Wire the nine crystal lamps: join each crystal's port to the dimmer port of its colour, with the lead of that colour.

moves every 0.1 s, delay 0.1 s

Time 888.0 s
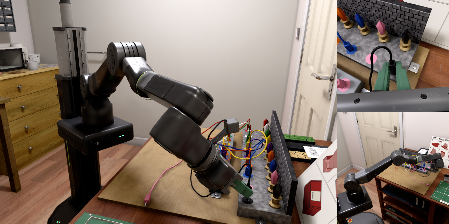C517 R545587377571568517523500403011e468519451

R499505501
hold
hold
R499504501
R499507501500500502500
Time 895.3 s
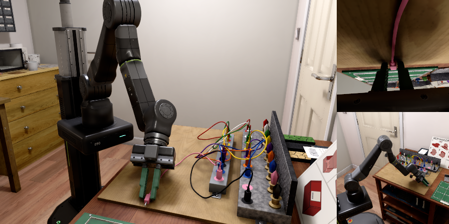C517 R488597386488569428599500484017e462485472

hold
hold
hold
hold
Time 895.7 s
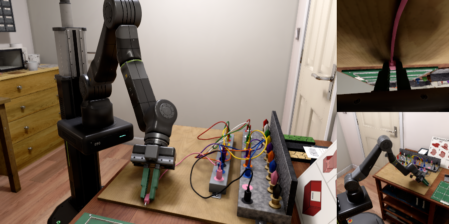C517 R488597385488569428599501484011e463485472

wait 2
R502494502500500499500
R506488502501500499500
R509481502505503496500
R512476503509506493500
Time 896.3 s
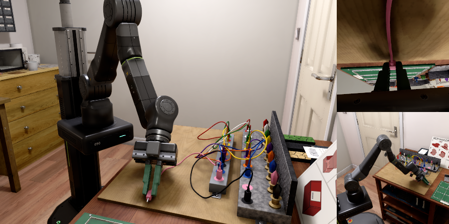C517 R489594386488570430599500483011e463484474

R516471505512507491500
R518471507514507491500
R520473509514508491500
R521475510514508490500
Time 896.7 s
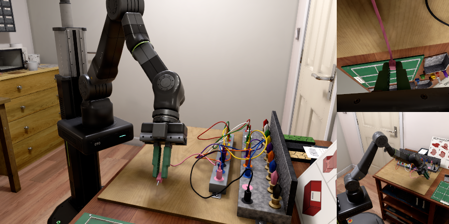C517 R497582387492583444596490472011e464479482

R522476512514508490500
R522478513515507490500
R524481515515507490500
R525483515514508489500
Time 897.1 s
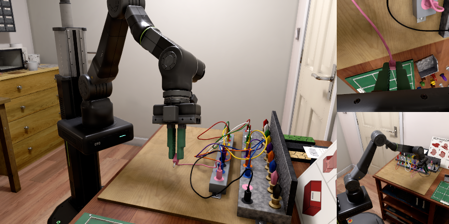C517 R507572392500593464590484459011e464477485

R526486514514508490500
R527488511514507490500
R528490507514507490500
R529491504514508490500
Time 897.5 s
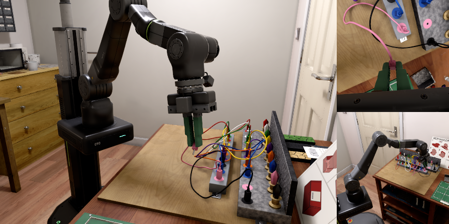C517 R519566397512598483581481445011e466479483

R530494501514508490500
R530496498514507489500
R529498495514507489500
R529499493514508490500
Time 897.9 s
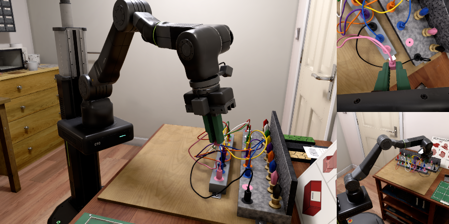C517 R532564397526597502571482432011e470487476

R530500492514508490500
R529501492513508489500
R525508493513508489500
R521515494514508490500
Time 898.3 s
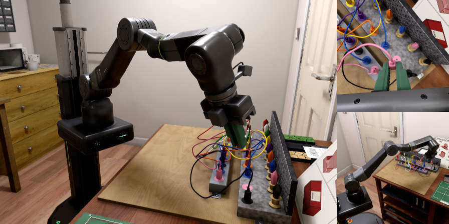C517 R545565393541589517560487421011e475502466

R513523495514507490500
R504528496513507489500
R498529498512507491500
R498528499509505493500
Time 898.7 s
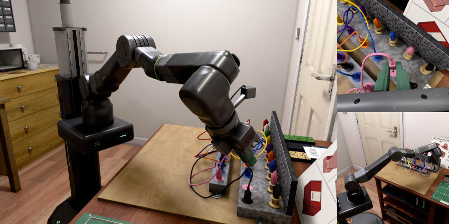C517 R550576391557577529550496413011e474514457

R499523500505503496500
R499516501
R499507501
R499502501
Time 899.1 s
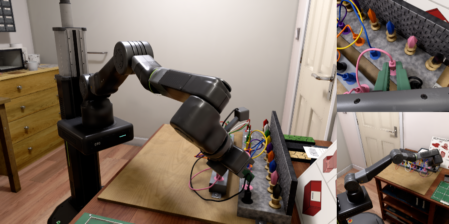C517 R549585391562572532546500411011e473519454

hold
hold
R500500502
R500501502
R500503502
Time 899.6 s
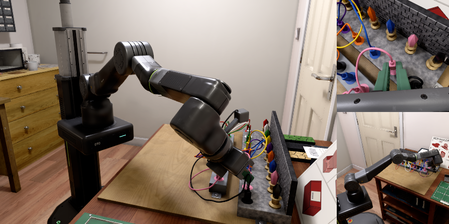C517 R549586391561572532546500411011e473519454

R500504501
R500505501
R500506501
hold
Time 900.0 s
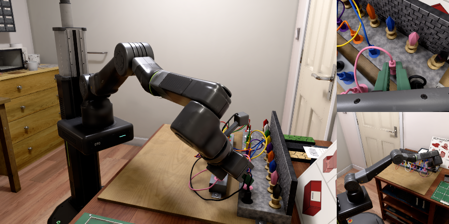C517 R549588391561572532546500411011e473520454

R499502501
hold
hold
hold
R500503501
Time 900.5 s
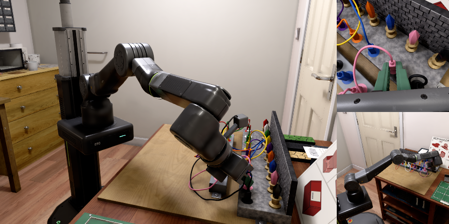C517 R549589391562572532546500411011e473520454

R500506501500500501500
R499509501
R499509501499500502500
R499510501
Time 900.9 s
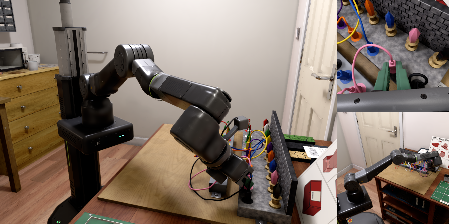C517 R549590391562572532546500411011e473521453

R499511501499500503500
R499512501
R499511501
R499506501500500501500
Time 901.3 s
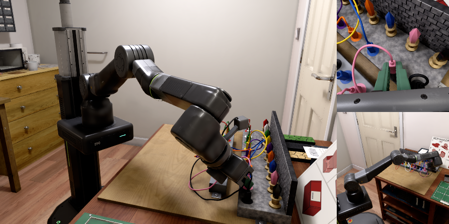C517 R550590391561572532547500412011e474522453

R499501501500500500500
hold
R499500502
hold
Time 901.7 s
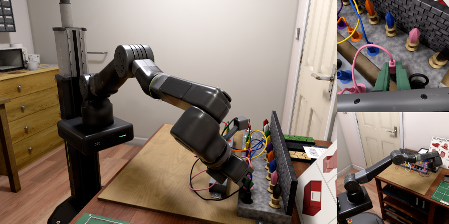C517 R550590391561572532547500412011e473521453

hold
R499500501500500500510
R499500501500500500506
hold
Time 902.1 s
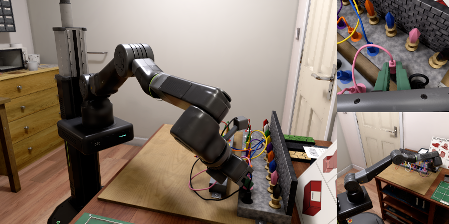C517 R549590391562572532546499411014e473521453

hold
hold
hold
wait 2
R499493501
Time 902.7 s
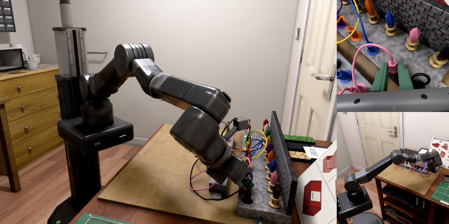C517 R549590391561572532547500411017e473521453

R497486500500500501500
R494474498499500502500
R491463496498500503500
R487456497497500505500
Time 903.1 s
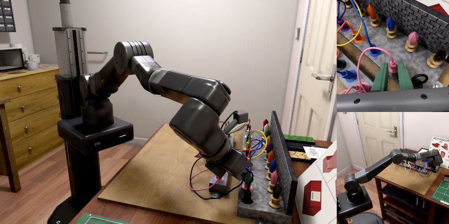C517 R548584390560573532546500411017e473518454

R482454498496500507500
R473458503496500508500
R464464507496500508500
R457473511496500508500
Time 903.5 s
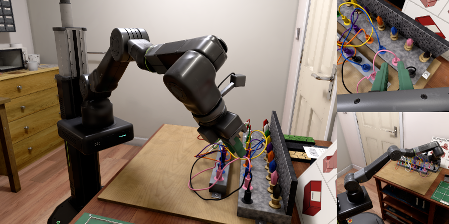C517 R540565389553580528546500411017e469507458

R454480514496500509500
R455485514496500508500
R460487513497500507500
R471491509498500505500
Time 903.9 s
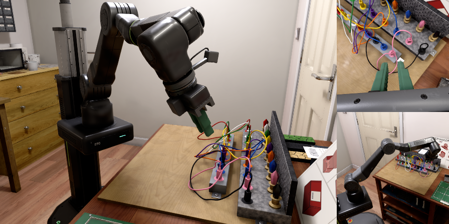C517 R521556394543587522546500411017e460489467

R483494506498499503500
R492498504499499502500
hold
R500499501
